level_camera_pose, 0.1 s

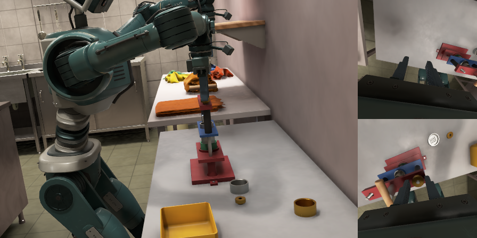R 55 226 1260, 0 100 -1, -13 -1 -99, 36. L 105 130 1627, 0 100 0, 1 0 -100, 42. Base. Camera 496, -2 22 97, 99 11 0
R514557565500600499487499401036 L526533657500600500501500400042 B500500500

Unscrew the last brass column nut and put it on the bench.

R514557565500600499444499417036 L526532657500600500501500400042
